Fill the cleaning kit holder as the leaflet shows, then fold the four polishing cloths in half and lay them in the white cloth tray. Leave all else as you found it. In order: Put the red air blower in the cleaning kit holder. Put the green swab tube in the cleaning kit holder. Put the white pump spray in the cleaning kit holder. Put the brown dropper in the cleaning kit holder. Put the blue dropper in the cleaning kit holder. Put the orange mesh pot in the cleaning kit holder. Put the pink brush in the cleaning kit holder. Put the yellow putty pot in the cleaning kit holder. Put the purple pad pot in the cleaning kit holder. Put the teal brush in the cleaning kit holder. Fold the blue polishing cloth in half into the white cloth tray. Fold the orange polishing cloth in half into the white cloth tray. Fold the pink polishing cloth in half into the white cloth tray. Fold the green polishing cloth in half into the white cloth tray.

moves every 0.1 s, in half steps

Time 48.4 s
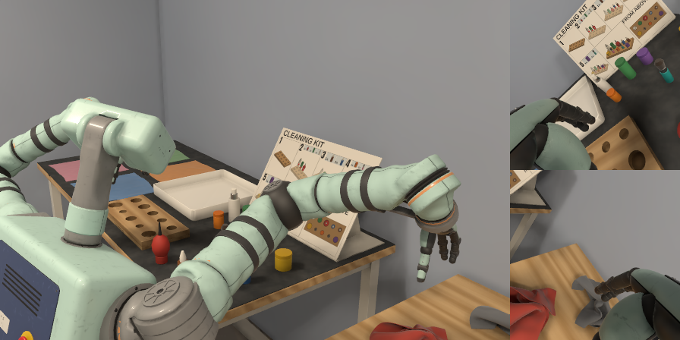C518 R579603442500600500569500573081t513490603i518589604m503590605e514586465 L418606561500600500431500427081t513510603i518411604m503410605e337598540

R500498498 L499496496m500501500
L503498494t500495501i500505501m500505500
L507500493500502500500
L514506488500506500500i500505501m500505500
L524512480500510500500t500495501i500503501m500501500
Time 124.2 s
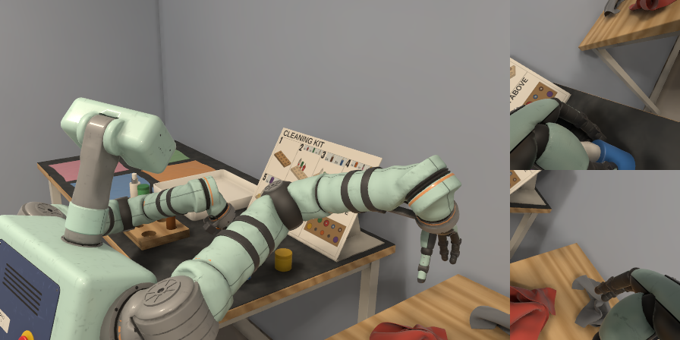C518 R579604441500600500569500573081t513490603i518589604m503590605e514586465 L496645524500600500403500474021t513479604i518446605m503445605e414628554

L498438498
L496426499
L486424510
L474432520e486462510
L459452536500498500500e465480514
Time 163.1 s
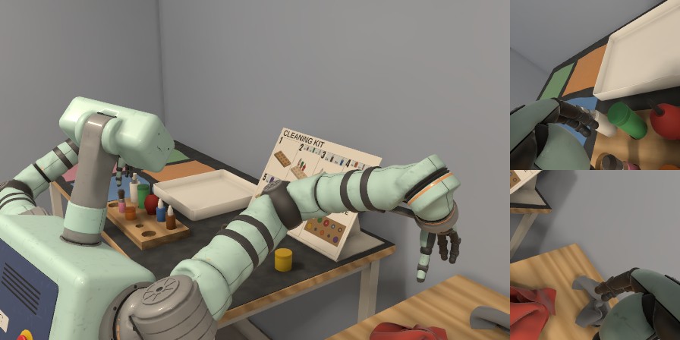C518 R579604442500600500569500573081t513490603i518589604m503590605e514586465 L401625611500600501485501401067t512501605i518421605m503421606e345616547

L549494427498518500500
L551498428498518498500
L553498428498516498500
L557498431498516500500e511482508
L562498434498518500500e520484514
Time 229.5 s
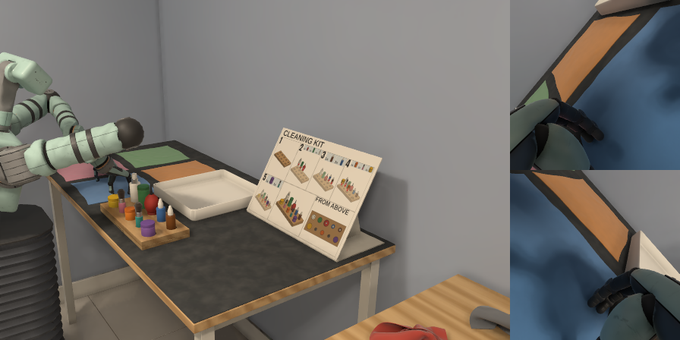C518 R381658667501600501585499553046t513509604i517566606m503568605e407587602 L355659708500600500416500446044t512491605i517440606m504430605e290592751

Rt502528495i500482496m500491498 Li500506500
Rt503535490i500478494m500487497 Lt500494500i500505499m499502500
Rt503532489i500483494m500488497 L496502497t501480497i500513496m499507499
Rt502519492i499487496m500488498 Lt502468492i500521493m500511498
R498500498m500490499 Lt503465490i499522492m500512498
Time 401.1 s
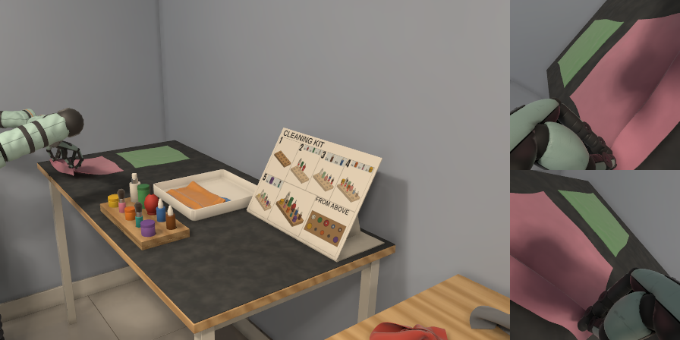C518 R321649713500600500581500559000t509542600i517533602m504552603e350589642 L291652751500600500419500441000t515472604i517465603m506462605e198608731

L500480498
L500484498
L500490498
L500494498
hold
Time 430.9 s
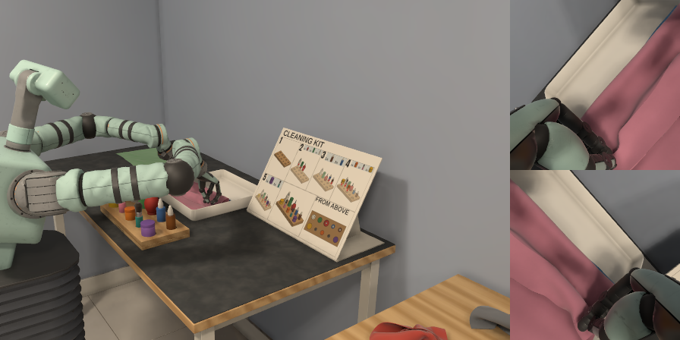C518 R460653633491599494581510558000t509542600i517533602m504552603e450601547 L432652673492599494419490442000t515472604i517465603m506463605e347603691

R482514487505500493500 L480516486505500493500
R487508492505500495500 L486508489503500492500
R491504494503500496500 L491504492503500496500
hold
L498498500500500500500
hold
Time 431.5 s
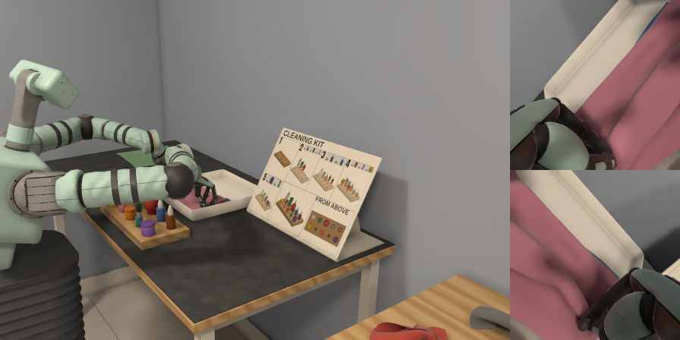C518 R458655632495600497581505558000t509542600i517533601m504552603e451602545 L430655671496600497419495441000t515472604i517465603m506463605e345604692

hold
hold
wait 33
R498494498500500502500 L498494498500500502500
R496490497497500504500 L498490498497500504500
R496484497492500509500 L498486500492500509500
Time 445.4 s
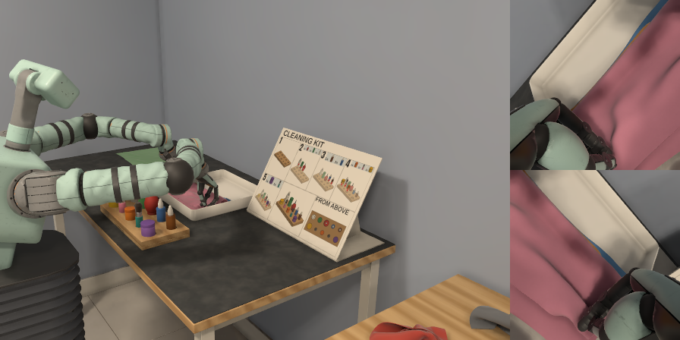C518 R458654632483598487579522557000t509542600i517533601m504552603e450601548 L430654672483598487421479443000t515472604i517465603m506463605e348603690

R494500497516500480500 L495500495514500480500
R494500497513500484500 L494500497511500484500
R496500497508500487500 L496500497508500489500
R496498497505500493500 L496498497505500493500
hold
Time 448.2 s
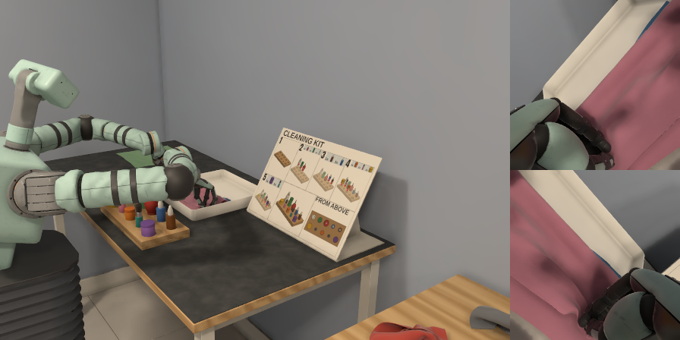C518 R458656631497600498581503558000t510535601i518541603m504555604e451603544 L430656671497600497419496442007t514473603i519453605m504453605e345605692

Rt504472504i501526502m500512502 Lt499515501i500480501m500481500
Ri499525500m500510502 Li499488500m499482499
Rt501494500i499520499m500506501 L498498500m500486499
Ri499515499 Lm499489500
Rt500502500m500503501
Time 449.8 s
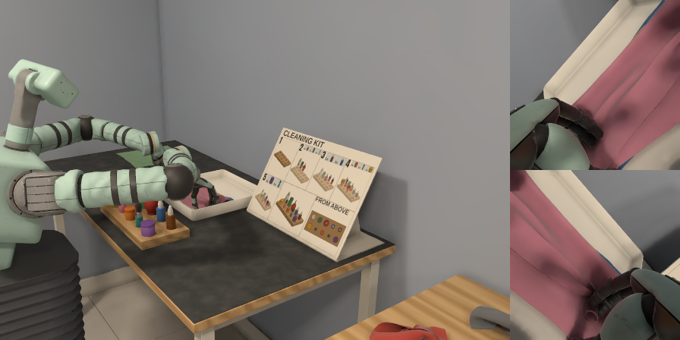C518 R458656631498600498581503558037t513515604i518565606m504564606e451603544 L430656671497600498419496442036t513485604i518436606m504436605e345605692

R496502497i500496499
R496500497 L496500497m500501500
R496500497i500497499
R496500497i500498500 L496500497
R497500495i500499500m500499500
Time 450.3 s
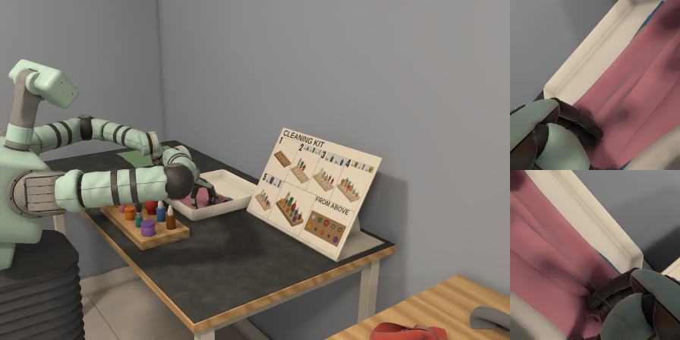C518 R457656631498600498581503558035t513515604i518562605m503564606e451603544 L429656671497600498419496442036t513485604i518436606m503437605e345605692

L496500497
R496500497 Lm500499500
Ri500501500m500500499 L496500497
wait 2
Ri500501500
hold
Ri500502500
R498498500m500500501 L498498500
R498494500i500502501 L498494500
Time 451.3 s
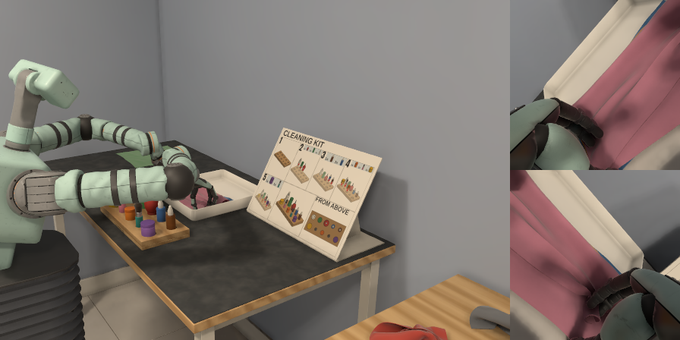C518 R457656631497600498581503558036t513515604i518563605m503564605e451603544 L429656671497600498419496442036t513485604i518436606m503437605e344605693

R498486500 L498486498
R500476500 L498476498
R500466498 L496466499
R498458498i500499499 L496458499
R496454497 L496452497
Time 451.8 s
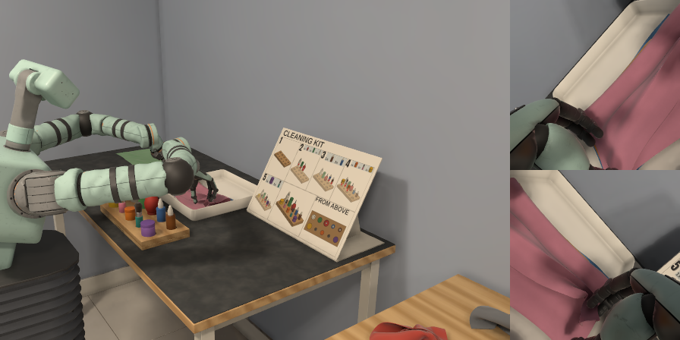C518 R457648631497600498581503558036t513515604i518564605m503564606e450599543 L429648671497600497419496442036t513485604i518436606m503436605e344601693

R496452497 L495452495502500498500
R495454495502500498500 L493454495
R493454495 L491454494502500498500
R493458495500500498500 L491456494503500496500
R494462497500500498500 L493464495
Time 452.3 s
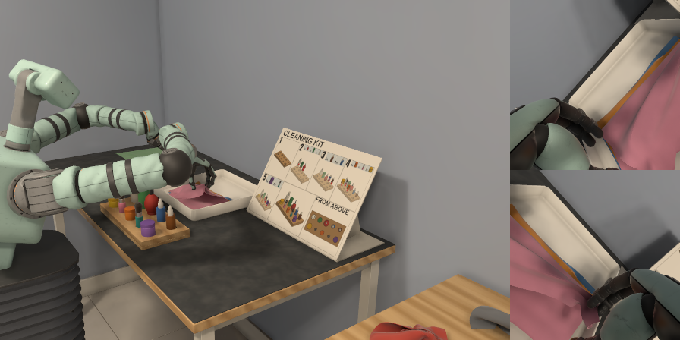C518 R456637630498600499581502558036t513515604i518563605m503564606e450593542 L427637670499600499419499442036t513485604i518436606m503436605e342594693

R494470497502500498500 L494472497
R496480497 L496480497
R498488498 L496486497
L498492498500500498500
hold
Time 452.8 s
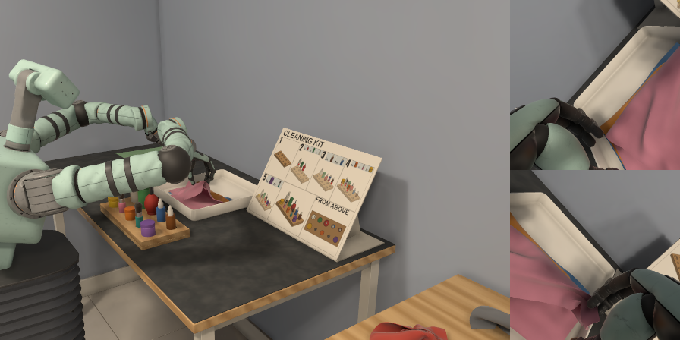C518 R456633630499600500581501558036t513515604i518563605m503564606e449590541 L427633669500600500419500442036t513485604i518436606m503436605e342592692

R496498499
hold
Li500499500
Lt500505501i499493501m500507497
Lt500514502i497484501m501521483
Lt500521500i496479499m501524470
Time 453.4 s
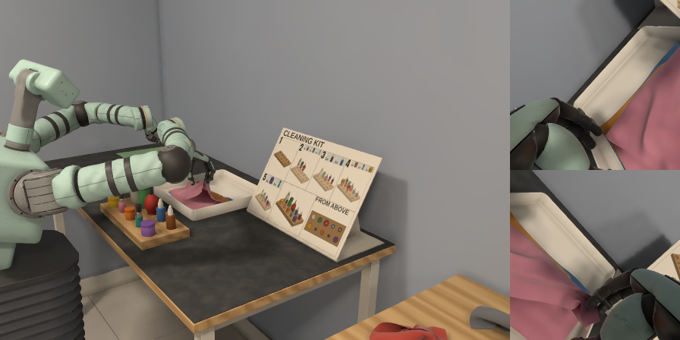C518 R456633630499600500581501558036t513515604i518563605m503564606e449590541 L427633669500600500419500442041t513491605i517429607m504445600e342592692

Lt500520498i496482497m501518465
Li498490497m500507474
Li498496498m501502487
Lm501501495
hold
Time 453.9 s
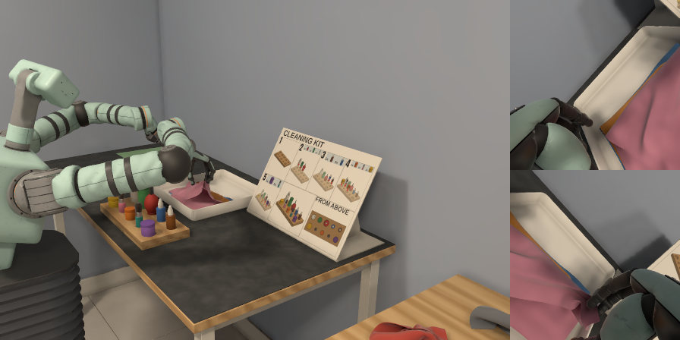C518 R456633630499600500581501558036t513515604i518563605m503564606e449590541 L427633669500600500419500442060t513510603i513412604m505463564e342592692

Lm500500499
hold
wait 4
L498498498500504500500t500494501i500505502
L496498497500508500500t500489501i500514502
L497500495500516500500t500485501i500517502
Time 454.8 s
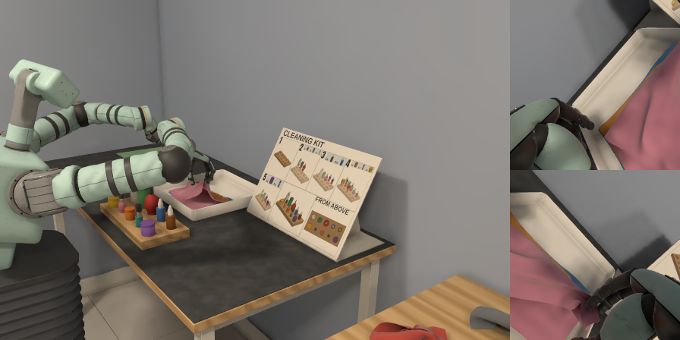C518 R456633630499600500581501558036t513515604i518563605m503564606e449590541 L427633669500600500416500445048t513503604i512420606m505463563e341592693

L499502494498522502500t500487500
L499504492498526502500t500488500i500510500
L499502492498530500500t500487500i500510500
L497502491498532500500t500487500i500510500
L498504489496532501500t500490500i500512500
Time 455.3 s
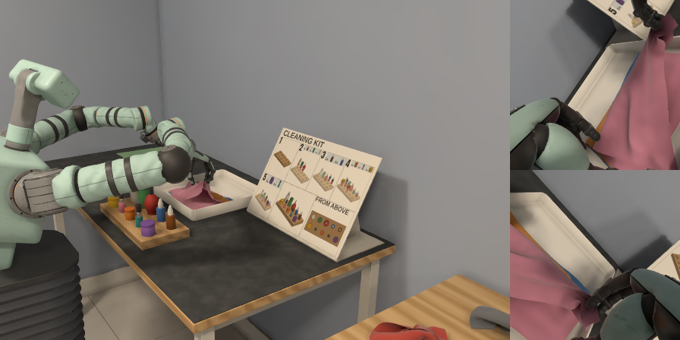C518 R456633630499600500581501558036t513515604i518563605m503564606e449590541 L427634667499600498404498471021t513483605i513437606m505463563e339597695

L500504490496532501500t500492500i500507500
L500504490498532500500t500497500i500506500
L500502490498530500500t500497500
L497502491496530501500t500497499i501506498m500500499
L497504491496532501500t500498500i500501500m500500499
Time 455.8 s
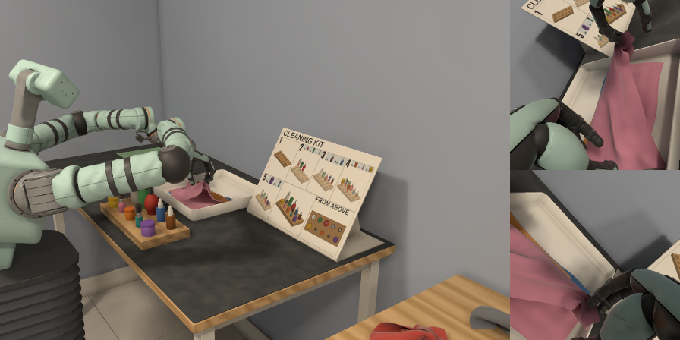C518 R456633630499600500581501558036t513515604i518563605m503564606e449590541 L427636665497600496400497501009t513477604i513447605m505463562e338602696

L500504490498532500500i500499500m500501500
L500504490498530500500m500500501
L500504490498530502500
L499502492498532502500
L500502490496532499500
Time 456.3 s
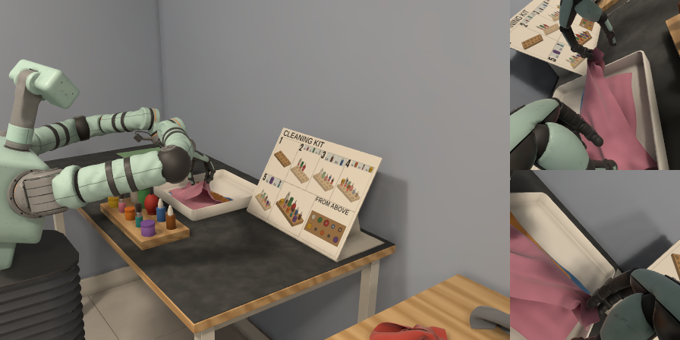C518 R456633630499600500581501558036t513515604i518563605m503564606e449590541 L428638662495600495405497531010t513477605i513444606m505463563e339606695

L498504489498530500500
L497502491498530502500
L499502494498532502500
L499504492498532502500
L499506492498528502500
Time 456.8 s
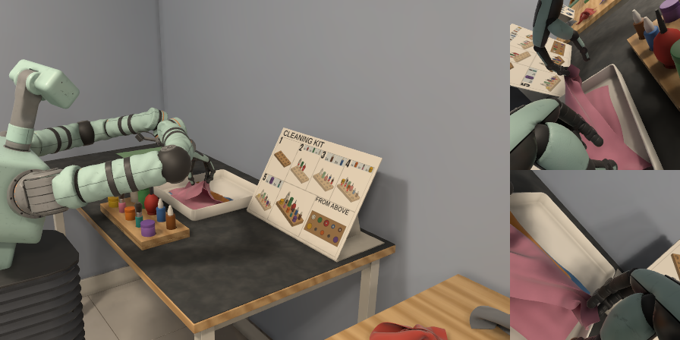C518 R456633630499600500581501558036t513515604i518563605m503564606e449590541 L428640660492599494419497558010t513477605i513444606m505463563e343610693

L499510492498526502500
L497514491496524501500
L497520491496520501500
L497522493496518501500
L497522495496516501500
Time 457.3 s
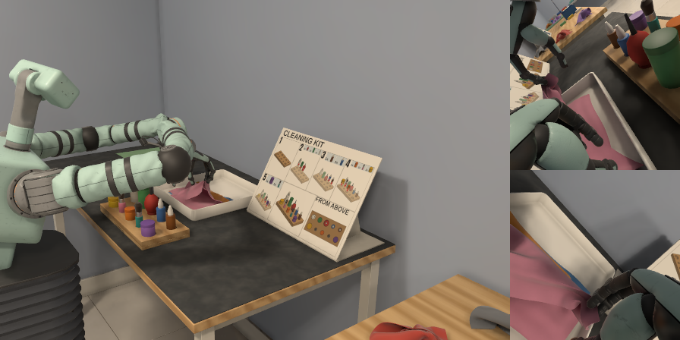C518 R456633630499600500581501558036t513515604i518563605m503564606e449590541 L427645659489599492433498574010t513477605i513444606m505463563e347615691

L496522497498510500500
L497524495
L498524498
L498522500
L498520500
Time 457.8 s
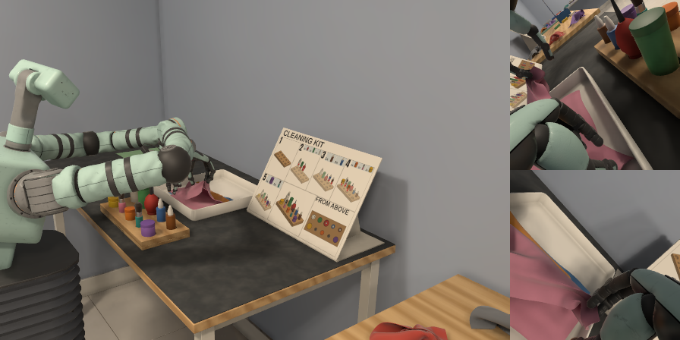C518 R456633630499600500581501558036t513515604i518563605m503564606e449590541 L427653658489599492435499576010t513477605i513444606m505463563e347619690

L498518500
L498510498
L498504498
hold
hold
hold
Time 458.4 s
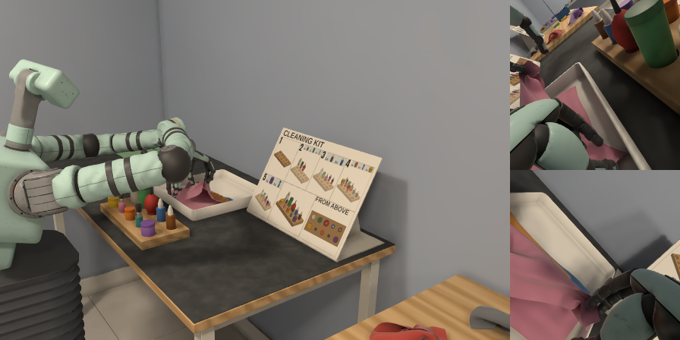C518 R456633630499600500581501558036t513515604i518563605m503564606e449590541 L427655658489599492435499576010t513477605i513444606m505463563e347621689

L498500500
L498502500
L498502500
L496504499
L496504499
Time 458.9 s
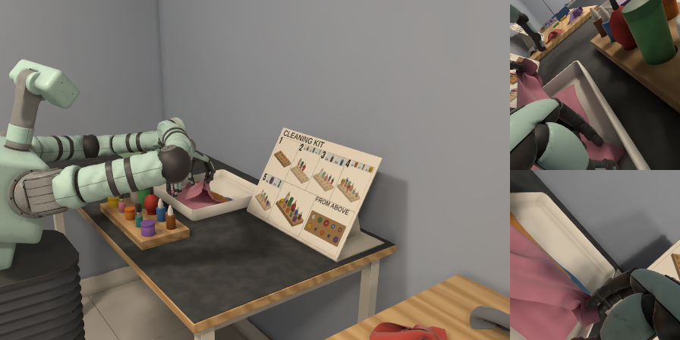C518 R456633630499600500581501558036t513515604i518563605m503564606e449590541 L427657659489599492435499576010t513477605i513444606m505463563e347622689

hold
hold
hold
hold
L498500498
hold
hold
L498500500
hold
Li499499500
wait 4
Lt500494500i501505500
L498502500
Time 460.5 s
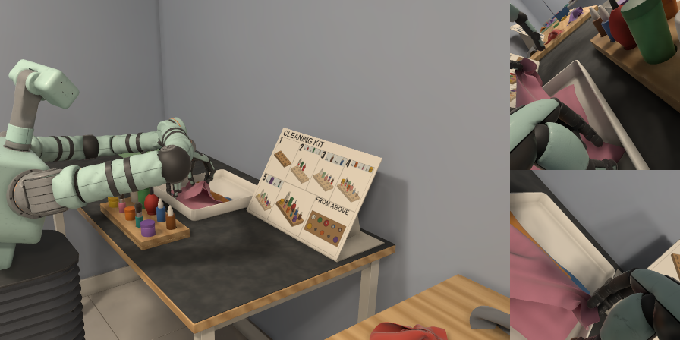C518 R456633630499600500581501558036t513515604i518563605m503564606e449590541 L427657658489599492435499576009t513476605i513445605m505463563e347622689

Lt500494500
L498500500t500494500i500505500
Lt500495500i500504500
Lt499495500i500505500
Lt500494500i501505500
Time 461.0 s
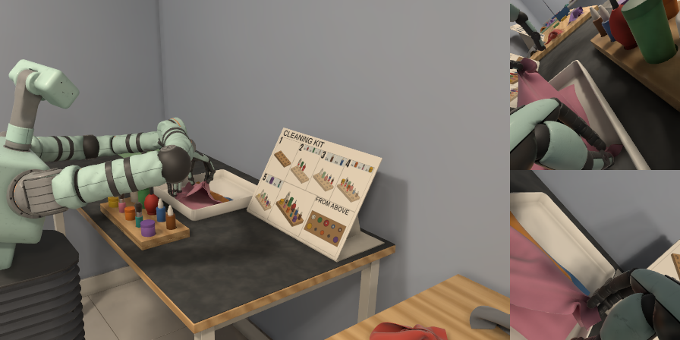C518 R456633630499600500581501558036t513515604i518563605m503564606e449590541 L427657658489599492435499576000t513468605i513452606m505463563e347622689

Lt500494500i501505500
Lt500492499i501506499
Li501507498
Li501505499
Lt500487496i501511496m500500499
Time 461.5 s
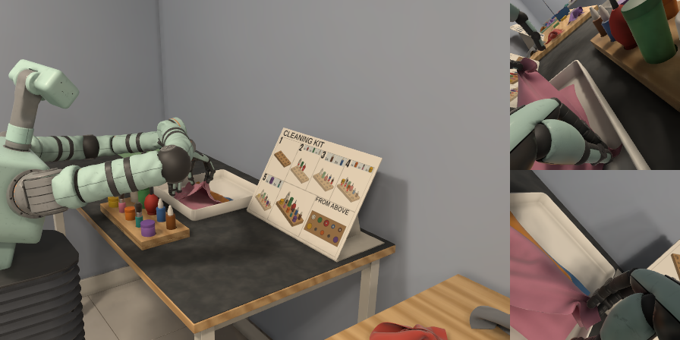C518 R456633630499600500581501558036t513515604i518563605m503564606e449590541 L427657659489599492435499576000t513464606i514456606m505463563e347622689

Lt501480492i502516493m500500497
Lt502476490i504520490
Lm500500497
Lm500500497
hold
Lm500500497
hold
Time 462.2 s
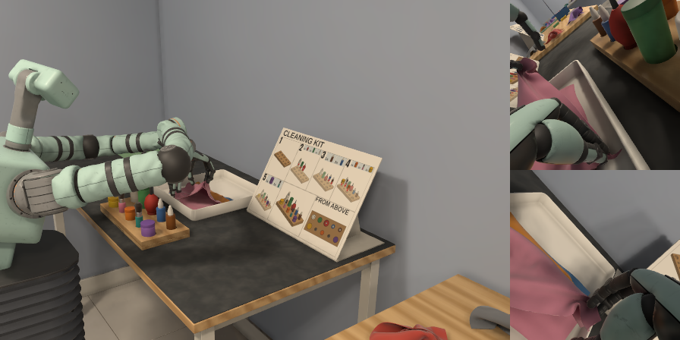C518 R456633630499600500581501558036t513515604i518563605m503564606e449590541 L427657658489599492435499576000t509462605i514458605m505462559e347622689

hold
Lm500500497
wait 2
L498498500m500500498
L498494500m500500498
L498488502502500500500
L499480504502500498500
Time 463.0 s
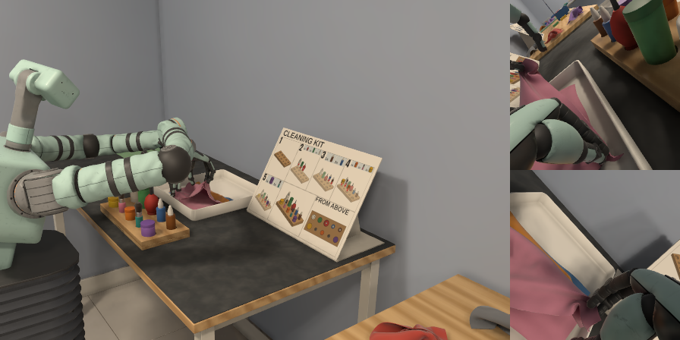C518 R456633630499600500581501558036t513515604i518563605m503564606e449590541 L427656659489599493435498576000t507460604i515460604m505461555e347622689

L499474504503500496500
L497472506i503516492
L499472508503500496500
L502472511503500494500
L504472513505500493500t506502500i500499500m500502500
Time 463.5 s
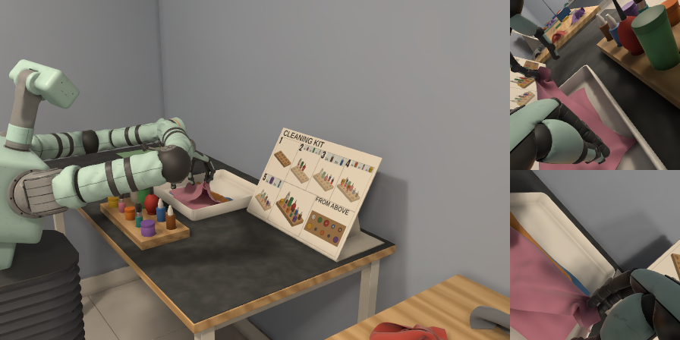C518 R456633630499600500581501558036t513515604i518563605m503564606e449590541 L428649662493600495435499576000t507460604i515461604m505461555e347618690

L504474515506500491500i500498501m500502502
L504476515506500491500t506501500i500499500m500502504
L504476515507500493500t506486494i502513494m500501501
L505476517507500493500t505493498i501506498m501500498
L505476515506500491500t504496499i500502500
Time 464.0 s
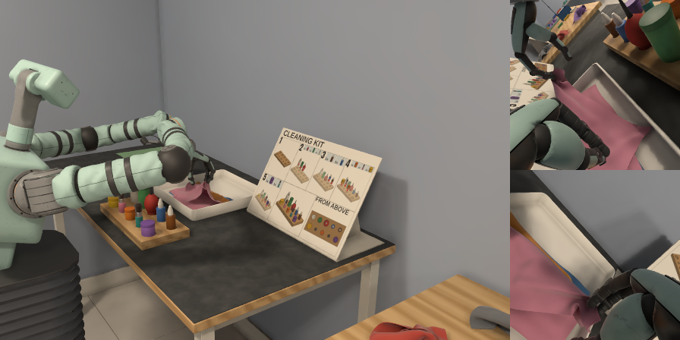C518 R456633630499600500581501558036t513515604i518563605m503564606e449590541 L430643667501600501435499576000t507462603i515460605m505463556e346615691

L504476515506500491500t505498499
L504476515506500491500t504499500i501500500m500500501
L504480513505500493500t504501500i500497501m500500503
L502484511505500495500t504501500m499500504
L501488506t504500500i500498501m500500504
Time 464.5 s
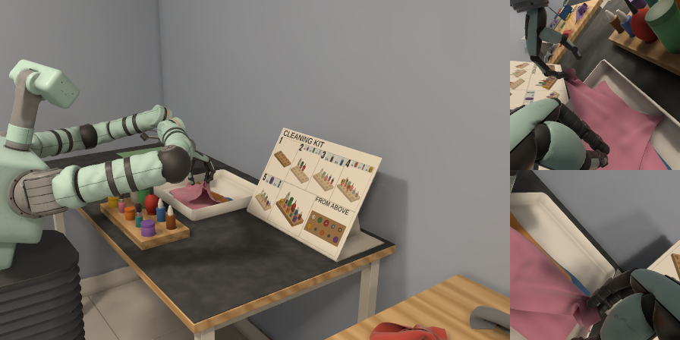C518 R456633630499600500581501558036t513515604i518563605m503564606e449590541 L432638671507600506435500576000t509465604i515457605m505463559e345613692

L500490502502500498500t504496499i501502499m500500502
Lm500500499
hold
L498498500m500500498
hold
Lm500500499
Lt502497499
Lt502499499i500501500
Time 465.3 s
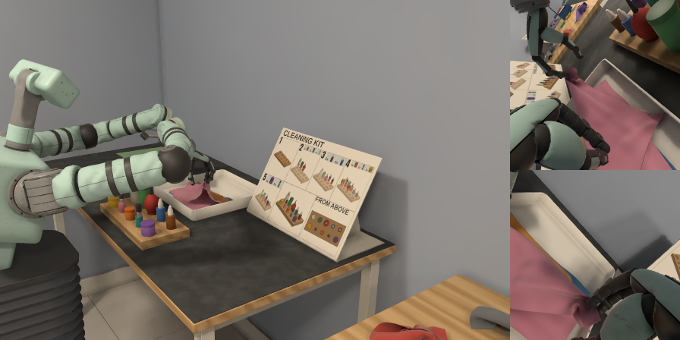C518 R456633630499600500581501558036t513515604i518563605m503564606e449590541 L432638671508599507435500576000t509463603i516457605m505463558e345613692

Lt501510502i499488503m500501509
Lt501526503i501469502m499494528
Lt500536502i502459499m498464545
Lt502537498m499452537
Lt502526497
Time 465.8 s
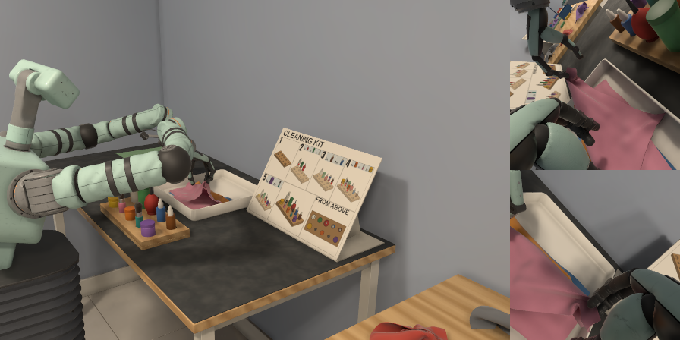C518 R456633630499600500581501558036t513515604i518563605m503564606e449590541 L432638671508599507435500576064t511501605i518420607m504428605e345613692

Lt502515497i501488497
Lm500488499
Li500494498m500492500
Lt500494501i499505500m500507500
L497498495498500500500t500488501i499511500m500512500
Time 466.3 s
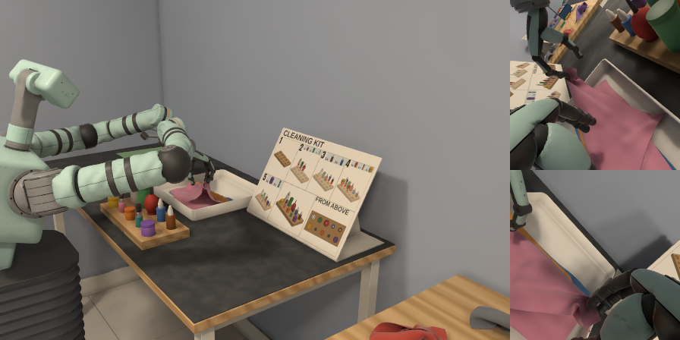C518 R456633630499600500581501558036t513515604i518563605m503564606e449590541 L432638671508599506435500576078t512507604i518416606m504417606e345613692

L495500491498502502500t500487501i500511500
L496502487497504504500t500488500i500507499m500510500
R496500499498500500500 L497502483497504506500t500488500i500507499m500512500
L495504481495504505500t500488500i500511500m500512500
R496500499 L495504481495504505500t500488500i500512500m500512500
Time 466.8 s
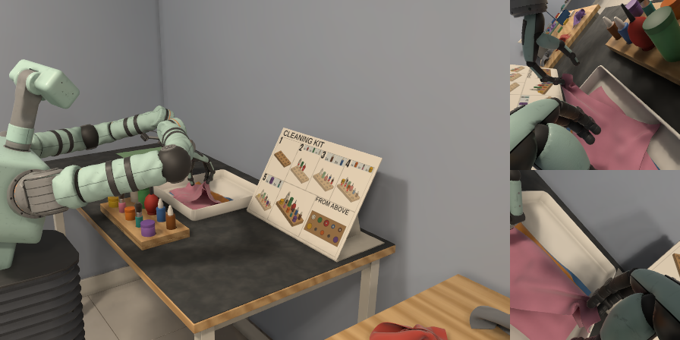C518 R455633630499600499581501558036t513515604i518563605m503564606e449590542 L431639667504600503437500578042t512488605i518432605m504435605e346613691

R496500499500500502500 L495504481495504505500t500489500i500512500
R496500499 L495504483495504505500t500491500i500505500
R496500499 L495506483495506507500t500497500i500505500m499504500
R494500499498500502500 L495506481495506507500t500501500i500501500m499501500
R494502499 L495504481497504506500t501496499i500505499m500503499
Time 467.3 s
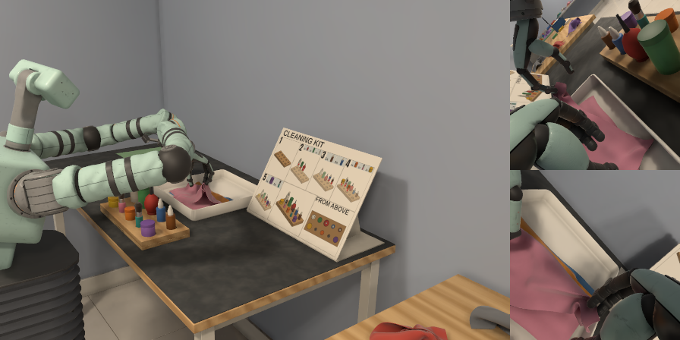C518 R454634630497600498581503558036t513515604i518563605m503564606e449591543 L430642662498600498441500581026t512480605i517441605m503442605e349614690

R494502501 L495504483497504506500t500498500i500502500m500501500
R494502501498500502500 L495504483495504505500t501494499i500504499m500502499
R494502499 L495506483495504505500t501489497i500507498m500504499
R494502499 L495508483495506505500t500501500i500499500m500500501
R494502499500500502500 L496510485495506505500i500497501m500499501
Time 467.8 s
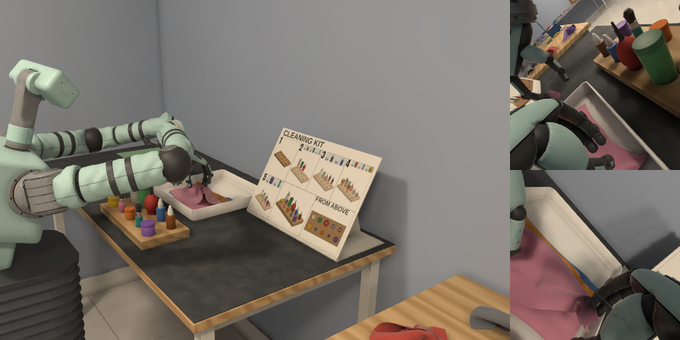C518 R453636630496600497581505558036t513515604i518563605m503564606e449591543 L429644658492600494445501583015t513473603i517446604m503445605e351615688

R494502501497500504500 L498512489497504504500
R494502501 L497514491497504504500
R494500499 L497514491497506504500
R496500499500500502500 L497514493
R496500499 L497516495498502500500
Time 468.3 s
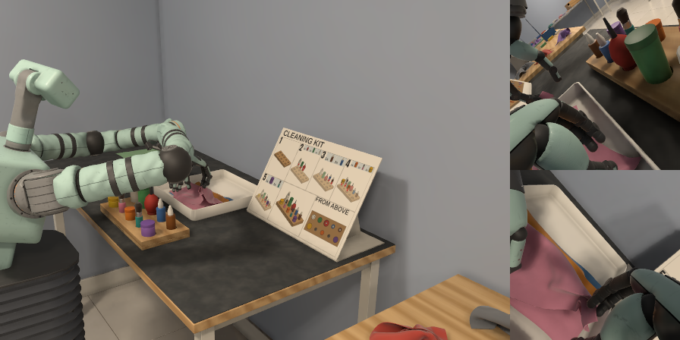C518 R452637631494600495581508558036t513515604i518563605m503564606e449591544 L429649656489599492448501586022t513478604i517443605m503444605e352618686

R496500499 L496516497
R496500499 L498516498
R496500499 L498516498
R496500499 L498514498
R496498499498500502500 L498510500
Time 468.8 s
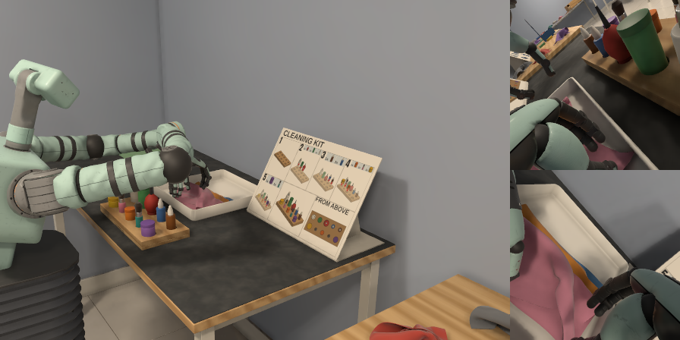C518 R452638631494600495581508558036t513515604i518563605m503564606e449592545 L429654655489599491449502586022t513478604i517443605m503444605e352621686

L498506500
R498498500500500500500 L496502499
hold
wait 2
L498498498
L498500500
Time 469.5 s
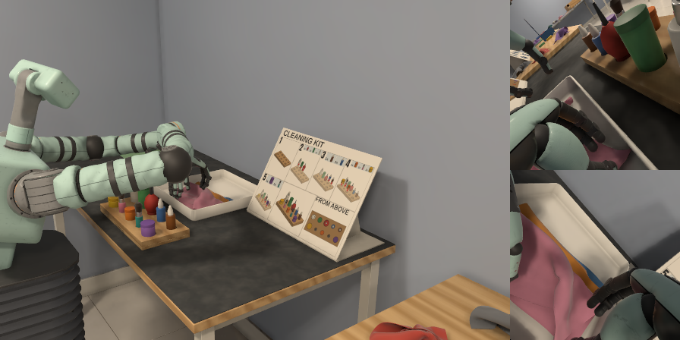C518 R452638631493600495581509558036t513515604i518563605m503564606e449592545 L429655656489599491449502586022t513478604i517443605m503444605e352622686

L498504500502500500500
L498504500
L498502500
L498500500
hold
